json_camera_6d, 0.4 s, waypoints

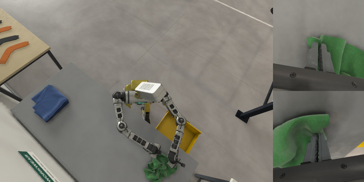R 202 558 1280, 41 54 73, 36 -84 41, 4. L 337 651 1252, 29 71 65, -74 59 -32, 5. Base. Camera 2217, 6 -42 -91
{"right": {"position": [0.202, 0.558, 1.280], "rotation": [-0.834, -0.098, 0.543, 0.364, -0.837, 0.408], "gripper": 0.004}, "left": {"position": [0.337, 0.651, 1.252], "rotation": [0.611, 0.383, -0.693, -0.737, 0.594, -0.322], "gripper": 0.005}, "base": [0.000, 0.000, 0.000]}

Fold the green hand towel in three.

{"right": {"position": [0.193, 0.530, 1.227], "rotation": [-0.839, -0.083, 0.537, 0.348, -0.841, 0.414], "gripper": 0.000}, "left": {"position": [0.329, 0.619, 1.202], "rotation": [0.642, 0.333, -0.690, -0.692, 0.638, -0.336], "gripper": 0.000}, "base": [0.000, 0.000, 0.000]}
